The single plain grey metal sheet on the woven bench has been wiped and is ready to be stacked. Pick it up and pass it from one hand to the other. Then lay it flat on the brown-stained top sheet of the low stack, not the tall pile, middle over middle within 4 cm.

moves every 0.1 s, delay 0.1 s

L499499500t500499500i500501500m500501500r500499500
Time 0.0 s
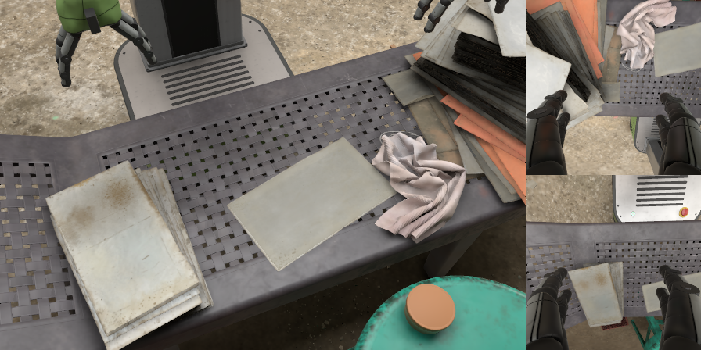C556 R434654414500600500593500536126t518426647i518574647m482574647r482426647e418584489 L592651445500600500407500464126t518574647i518426647m482426647r482574647e532579492

R501497496 L497499493499501493500t500494500i500506500m500506500r500494500
R503494490 L492498483497503482500t500488500i500512500m500512500r500488500
R506491484 L487499477496505475500t500488500i500512500m500512500r500488500
R507489479 L485503477495505473500t500491500i500511500m500511500r500489500
R508488477 L486508480493504474500t500494500i500511500m500511500r500489500
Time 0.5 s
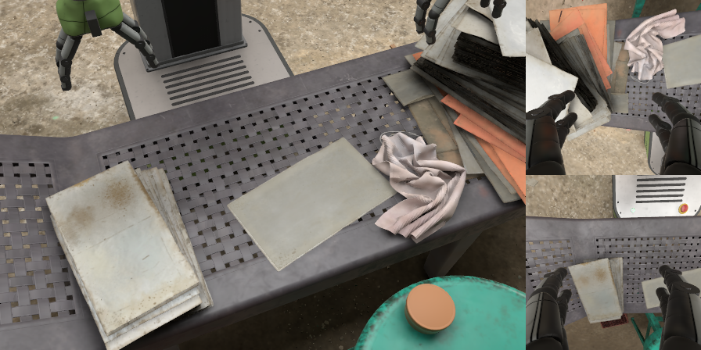C556 R436652409500600500593500536126t518426647i518574647m482574647r482426647e419584485 L589651437527596496408524469107t518562647i518438647m482438647r482562647e523582496

R509488477 L488509484491503475500t500495500i500511500m500511500r500489500
R509488478 L490508488490502478500t500495500i500511500m500511500r500489500
R509488479 L492507490490502480500t500494500i500511500m500511500r500489500
R507490482 L494504490489503482500t500493500i500511500m500511500r500489500
R505492486 L495502490488503484500t500492500i500510500m500510500r500490500
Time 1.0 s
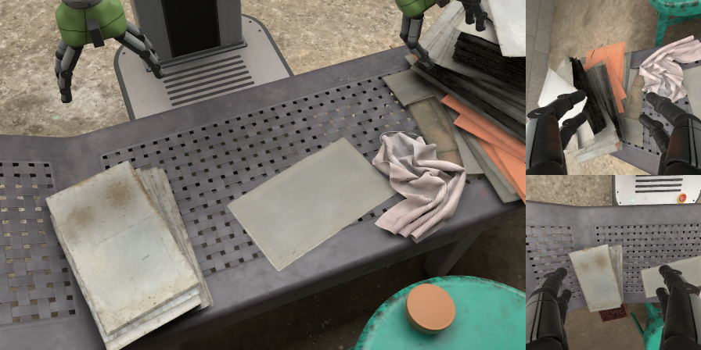C556 R441645396500600500593500536126t518426647i518574647m482574647r482426647e422584472 L585655429563576481423555466083t518553647i518454647m482454647r482546647e514587507

R503495491 L496500490487503485500t500491500i500505500m500505500r500495500
L497498489487504486500t500491500i500504500m500504500r500497500
L498496488488505487500t500491500
R500499501 L498494486488506488500t500494500i500515498m500515498r500485498
L497492484487507489500t500499500i500501500m500501500r500499500
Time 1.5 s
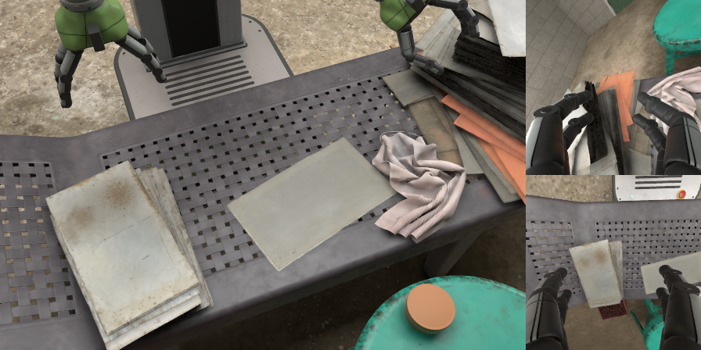C556 R442644393500600500593500536126t518426647i518574647m482574647r482426647e423584468 L584653422577551462436564457062t518540647i518462647m482462647r482539647e512589512

L496491483487508491500t500499500i500498500m500498500
L496490482488509492500
L495491482489510493500
L494492482490512495500
L493492482492513496500
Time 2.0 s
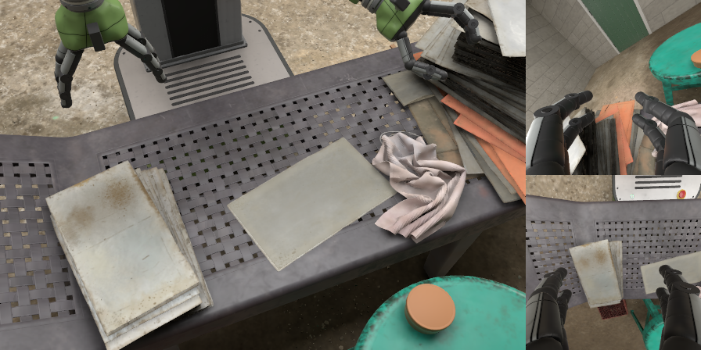C556 R442644393500600500593500536126t518426647i518574647m482574647r482426647e423584468 L581648411575528440439564453060t518538647i518462647m482462647r482538647e512591511

L492493482493512497500
L491495483495512498500
L491497484496512499500
L492497485497511500500
L492498486499511500500
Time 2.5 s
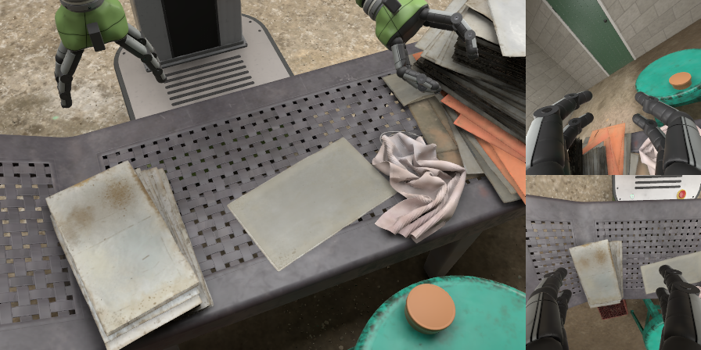C556 R442644393500600500593500536126t518426647i518574647m482574647r482426647e423584468 L576646401560519422432562462060t518538647i518462647m482462647r482538647e513592509

L492499487500510500500
L492501488501510500500
L492502489502509500500
L492503491504508501500
L493503491504507501500
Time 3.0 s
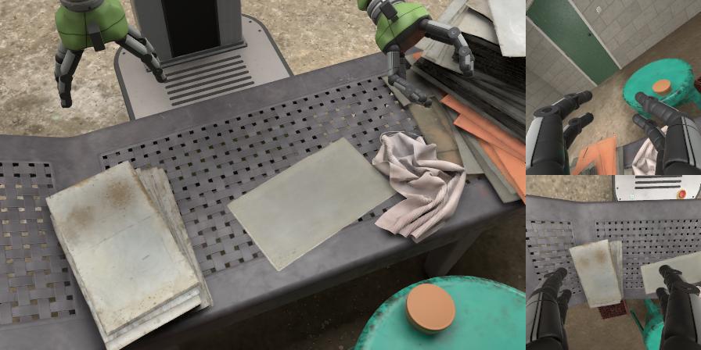C556 R442644393500600500593500536126t518426647i518574647m482574647r482426647e423584468 L572647393546521413426563476060t518538647i518462647m482462647r482538647e514593506

L493505491505506500500
L491507490506506500500
L487510487509504502500
L480514483512502504500
L475515481513501505500
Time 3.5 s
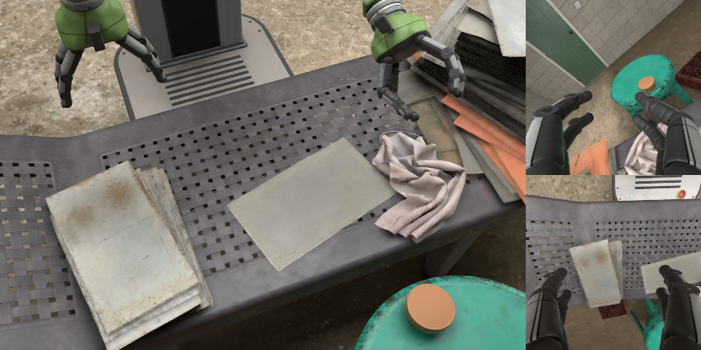C556 R442644393500600500593500536126t518426647i518574647m482574647r482426647e423584468 L567651387537533413423563491060t518538647i518462647m482462647r482538647e516593503

L476510483511497505500
L478505483508493506500
L479502482506491508500
L479500480505488510500
L481497479504485512500
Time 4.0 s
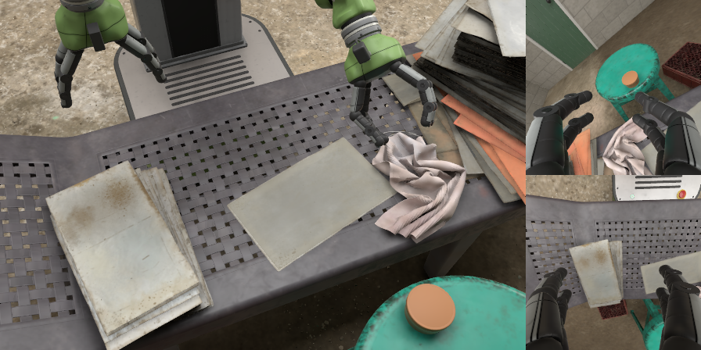C556 R442644393500600500593500536126t518426647i518574647m482574647r482426647e423584468 L555656378540551424416555493060t518538647i518462647m482462647r482538647e516592496

L483494478502482514500
L485494478501481516500
L485496479502480519500
L484499480503479523500
L484503482504480526500
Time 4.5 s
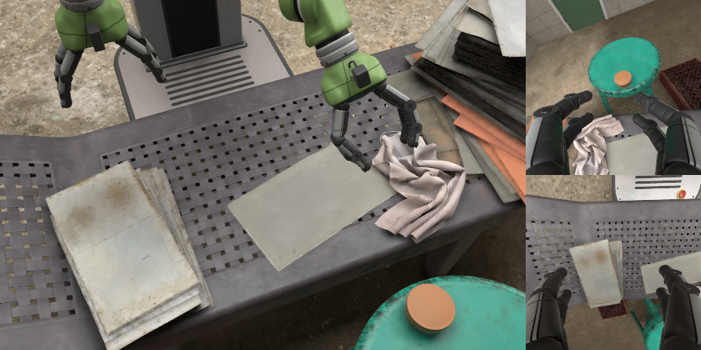C556 R442644393500600500593500536126t518426647i518574647m482574647r482426647e423584468 L546654366546567441411529464060t518538647i518462647m482462647r482538647e515588478

L485506485505482528500
L488505489505485524500
L494502495503492513500
hold
L500499501501500501500
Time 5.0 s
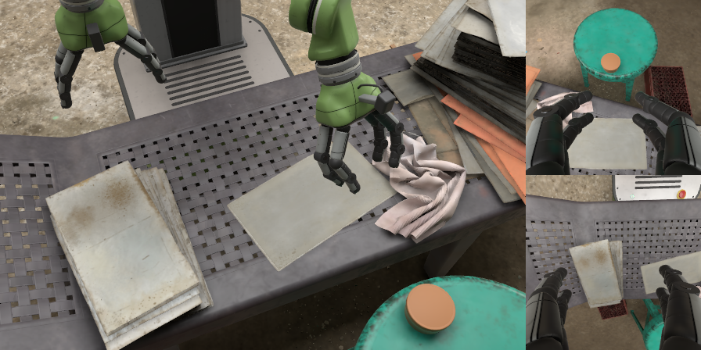C556 R442644393500600500593500536126t518426647i518574647m482574647r482426647e423584468 L540658360531584456418500442060t518538647i518462647m482462647r482538647e516580461

hold
hold
hold
hold
L501499501
hold
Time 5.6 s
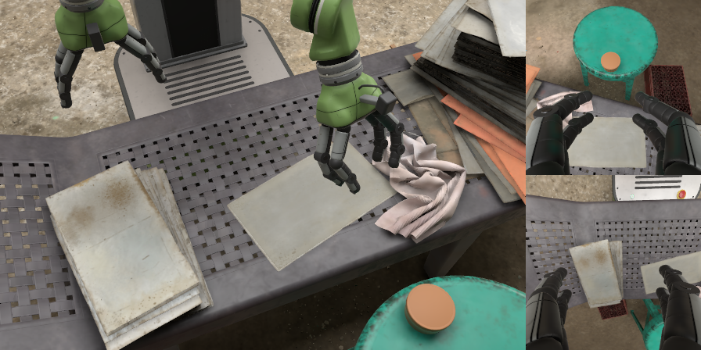C556 R442644393500600500593500536126t518426647i518574647m482574647r482426647e423584468 L540657360530585457418500443060t518538647i518462647m482462647r482538647e517579460

hold
hold
R500501501 L500501501
R500505501e500507499 L500506501e500508501
R500511501e500514499 L500511501e500515501
R500516501e500519499 L500516501e500519501
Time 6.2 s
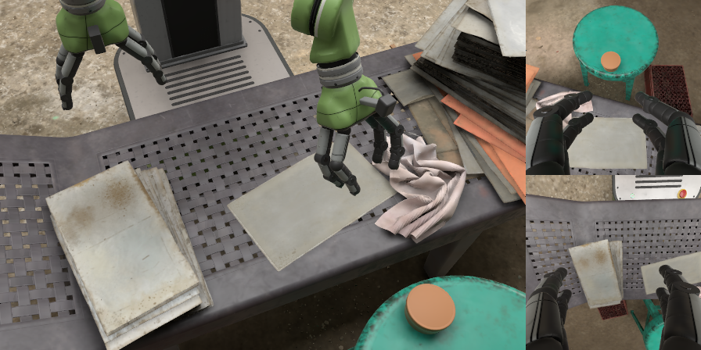C556 R442646393500600500593500536126t518426647i518574647m482574647r482426647e423585468 L540660361530585457418500443060t518538647i518462647m482462647r482538647e517580460

R500520500e500521499 L500519500e500520500
R500525501e500524499 L500525501e500522499
R500528501e500524500 L500528501e500521497
R500526500e500523499 L500526501e500520498
R500522501e500522499 L500521500e500521499
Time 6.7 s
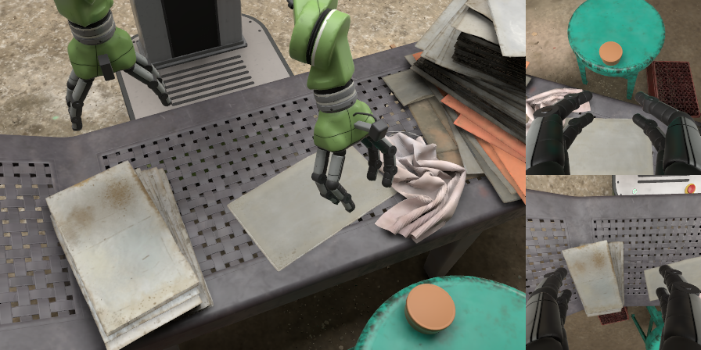C556 R442659393500600500593500536126t518426647i518574647m482574647r482426647e423597468 L540673361531585457418500443060t518538647i518462647m482462647r482538647e517592460

R500522501e500523500 L500521500e500521499
R500523501e500523500 L500522501e500521499
R500520500e500521499 L500520501e500521501
R500519501e500521500 L500519501e500522501
R500520501e500522500 L500520501e500522500
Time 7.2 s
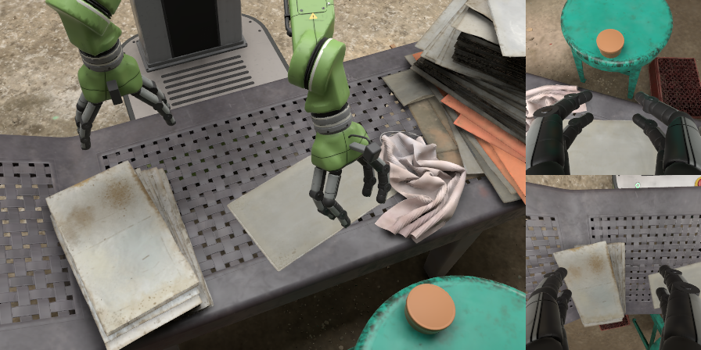C556 R442671393500600500593500536126t518426647i518574647m482574647r482426647e423609468 L540685360531585457418500443060t518538647i518462647m482462647r482538647e517604460

R500521501e500522499 L500521501e500521500
R500521500e500522499 L500521500e500521499
R500522501e500522499 L500522500e500521499
R500522501e500522500 L500521500e500521500
R500521501e500522500 L500520501e500521500
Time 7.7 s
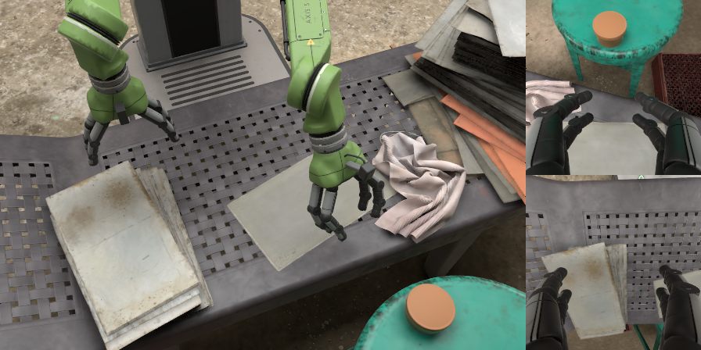C556 R442683393500600500593500536126t518426647i518574647m482574647r482426647e423621468 L540697360531585457418500443060t518538647i518462647m482462647r482538647e517616460

R500520500e500521499 L500520501e500520500
R500519500e500521499 L500520501e500520500
R500519501e500521499 L500520500e500521500
R500518501e500521500 L500517500e500523501
R500513501e500519499 L500512501e500521503
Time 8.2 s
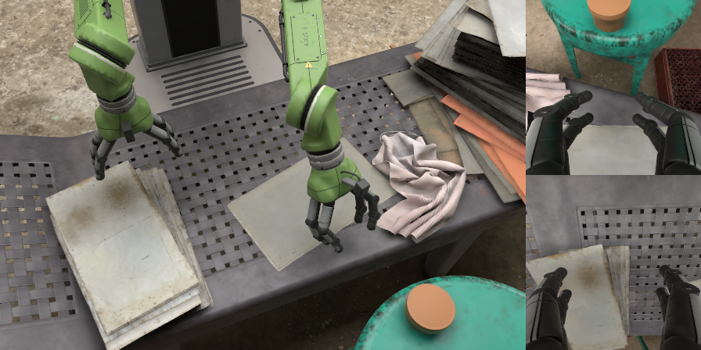C556 R442695393500600500593500536126t518426647i518574647m482574647r482426647e423632468 L540708360531585457418500443060t518538647i518462647m482462647r482538647e517627460

R500507500e500512499 L500507501e500513502
R500503500 L500503501e500503500
hold
hold
hold
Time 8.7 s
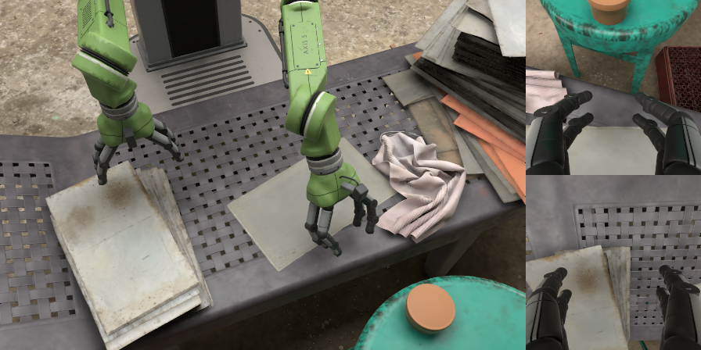C556 R442697393500600500593500536126t518426647i518574647m482574647r482426647e423638468 L540711361531585457418500443060t518538647i518462647m482462647r482538647e517633461

L500501501
L499508502
L499516503
L499516503
L499511502
L498507503
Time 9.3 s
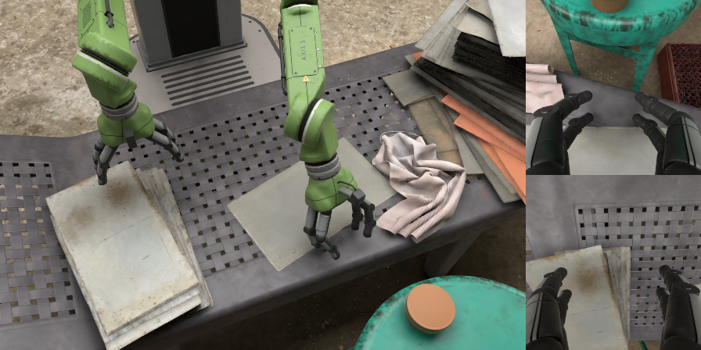C556 R442698393500600500593500536126t518426647i518574647m482574647r482426647e423638468 L540716361531585457418500442060t518538647i518462647m482462647r482538647e517632459

L497503505
L495501508
L494501510
L491501512500503500500
L486501516500506500500r500501500
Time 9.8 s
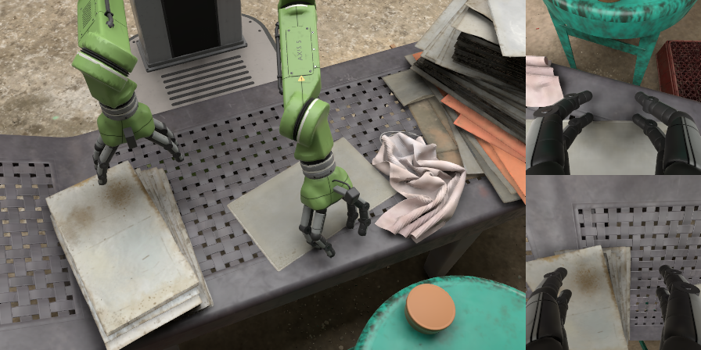C556 R442698393500600500593500536126t518426647i518574647m482574647r482426647e423638468 L538718364530585457418500443060t518538647i518462647m482462647r482538647e516634462

L479502523500508500500
L474502528500510500500
L473502533500511500500
L473502535500512500500
L474502537500513500500
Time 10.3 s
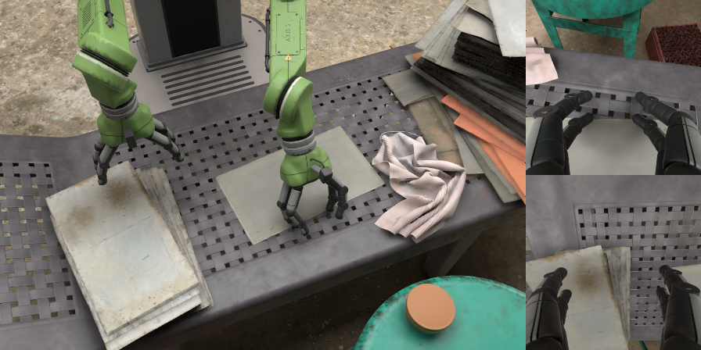C556 R442698393500600500593500536126t518426647i518574647m482574647r482426647e423638468 L526718376523585452410500456060t518538647i518462647m482462647r482538647e513642479

L475502538500513500500
L477502539501512500500
L479502540501512500500r500501500
L481502541500513500500
L483502542500513500500
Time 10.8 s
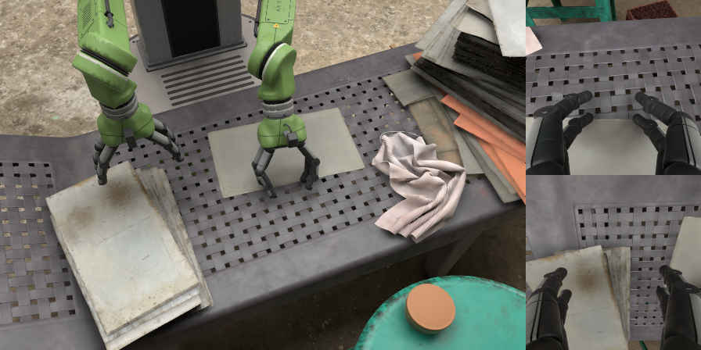C556 R442698393500600500593500536126t518426647i518574647m482574647r482426647e423638468 L513718395512585448403500477060t518538647i518462647m482462647r482538647e514647502

L485502543501512500500
L486502543501512500500
L489502544500513500500
L490502544500513500500
L492502543500512500500
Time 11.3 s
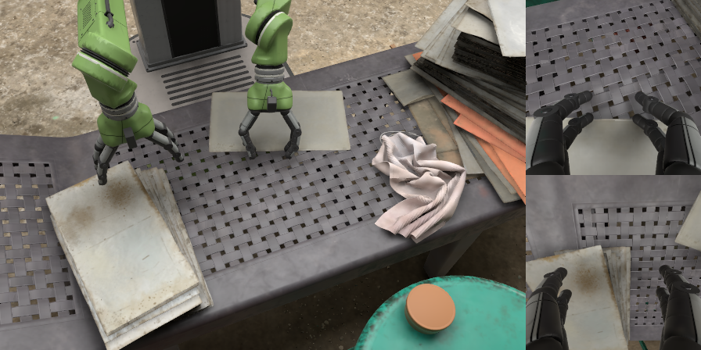C556 R442698393500600500593500536126t518426647i518574647m482574647r482426647e423638468 L505718417500585447400500500060t518538647i518462647m482462647r482538646e517645524

L494502541500511500500
L497502534501509500500
L499502525501507500500
L499502514
hold
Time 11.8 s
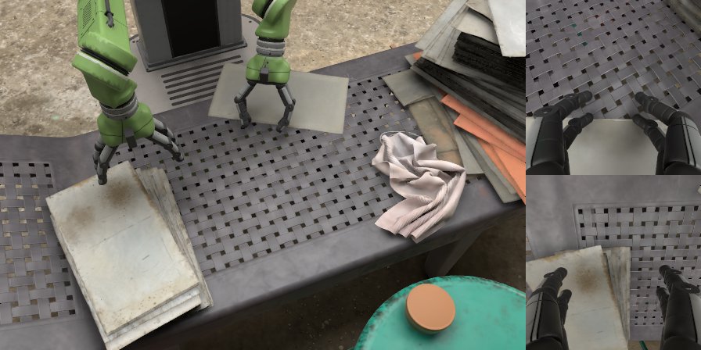C556 R442698393500600500593500536126t518426647i518574647m482574647r482426647e423638468 L502718436490585447402500518060t518538647i518462647m482462647r482538646e520640540

hold
Lr500502501
R500499500 L500501502
R500494500e500495500 L500497502e499494501
R500486500e500487500 L500489502e499486501
R500481501e500480500 L500481501e499480501
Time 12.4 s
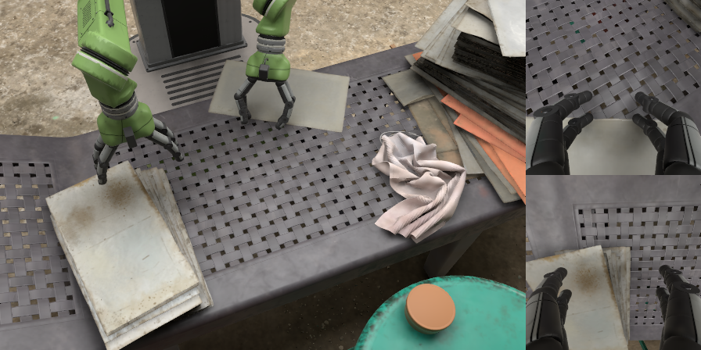C556 R442697393500600500593500536126t518426647i518574647m482574647r482426647e423637468 L501717437490585448402500519060t518538647i518462647m482462647r482538647e520638541

R500480501e500479501 L500479500r500499500e499479500
R500484501e500484500 L500484500e499484500
R500492500e500492500 L500492500r500499499e500492500
hold
hold
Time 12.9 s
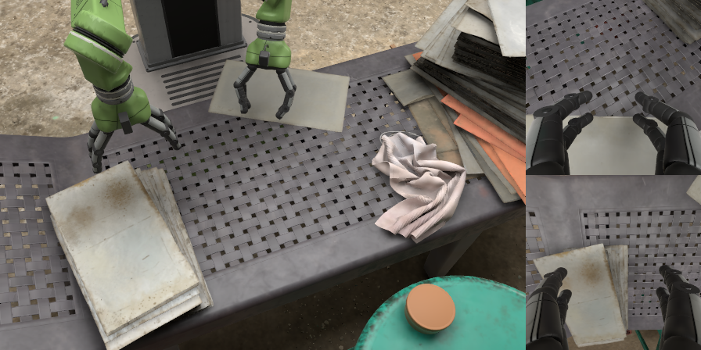C556 R442688393500600500593500536126t518426647i518574647m482574647r482426647e423628468 L502709437490585448402500519060t518538647i518462647m482462647r482538647e520630541

hold
hold
L503501487506501506500t500495500i500505500m500505500r500495500
L508502474513502512500t500489500i500511500m500511500r500489500
L518500475518502515500t500495500i500504500m500505500r500496500
L527498489520501515500t500490497i500514497m500514497r500486497
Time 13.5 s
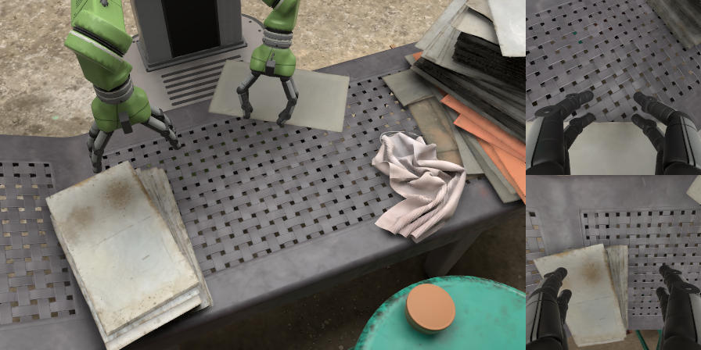C556 R442688393500600500593500536126t518426647i518574647m482574647r482426647e423628468 L503710432482588456402490520052t518534647i518466647m482465647r482534646e514633533

L535495511519498513500t500497500i500502500m500502500r500498500
L539495531516496510500t500496500i500504500m500504500r500496500
L537496544513494509500t500491498i500512497m500512497r500488497
L532498549510494508500t500499501i500501501m500501501r500499501
L528500552508493508500t500493498i500509498m500509498r500491498
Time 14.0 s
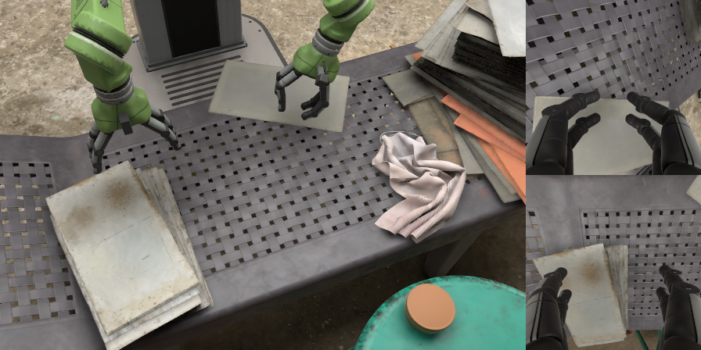C556 R442688393500600500593500536126t518426647i518574647m482574647r482426647e423628468 L520708441462590481408463508034t518525646i518475646m482475646r482525646e507636518

L525501553507492509500t500505501i500494502m500494502r500506502
L521503555506491511500
L517507556505491512500t500505501
L511512556504489515500
L504516554503487517500
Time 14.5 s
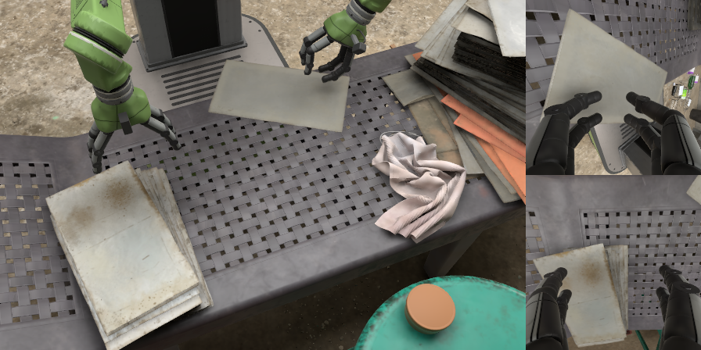C556 R442688393500600500593500536126t518426647i518574647m482574647r482426647e423628468 L533709469447583482417445490035t518526646i518475646m482475646r482525646e500636513

L493522546501485519500
L482526535499485519500
L476525521497487516500
L474522509497490513500
L484513503498494507500
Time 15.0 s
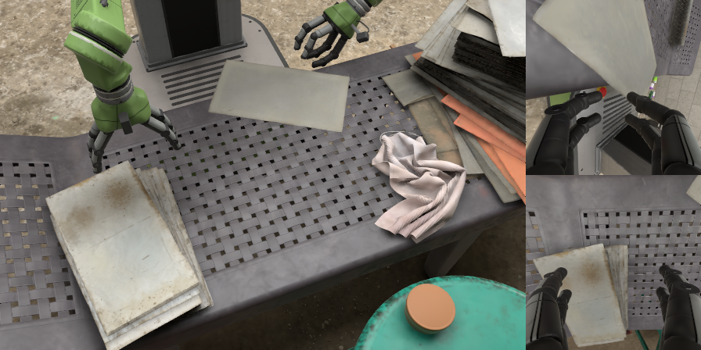C556 R442688393500600500593500536126t518426647i518574647m482574647r482426647e423628468 L527720490430561463445421474035t518526646i518475646m482474646r482526646e509637506

hold
hold
hold
L483500493498499504500t500498500i500503500m500503500r500498500
L466501486495498509500t500496500i500505500m500505500r500496500
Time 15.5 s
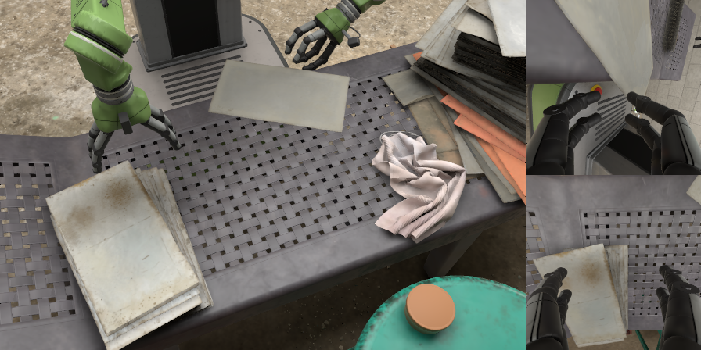C556 R442688393500600500593500536126t518426647i518574647m482574647r482426647e423628468 L523723490428555458452417473036t518526646i518474647m482474646r482526646e512637506

L459501483493497511500
L461501484493497511500t500496500i500505500m500505500r500496500
L466500486494497510500t500496500i500505500m500505500r500496500
L474500489495498507500t500496500i500505500m500505500r500496500
L483500493497498504500t500496500i500505500m500505500r500496500
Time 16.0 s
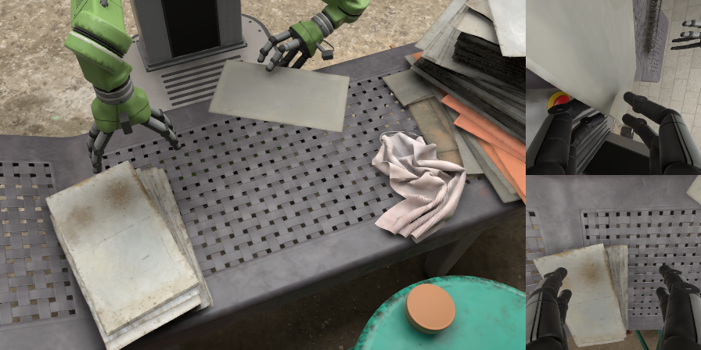C556 R442688393500600500593500536126t518426647i518574647m482574647r482426647e423628468 L504723482422536450470407480024t518521646i518480647m482480647r482521646e510637506

L490500497499499503500t500496500i500505500m500505500r500496500
L495500499t500496500i500505500m500505500r500496500
Lt500496500i500505500m500505500r500496500
Lt500496500i500505500m500505500r500496500
Lt500496500i500505500m500505500r500496500
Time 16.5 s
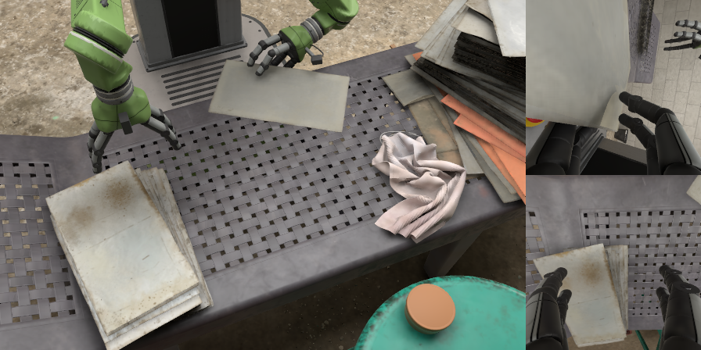C556 R442688393500600500593500536126t518426647i518574647m482574647r482426647e423628468 L499723480421531447475405483011t518515646i518487647m482487647r482516646e510637506

Lt500496500i500505500m500505500r500496500
Lt500496500i500505500m500505500r500496500
L500500500499500500500t500496500i500500499m500500499r500496500
Lt500496500r500496500
Lt500501500i500499499m500499499r500496500
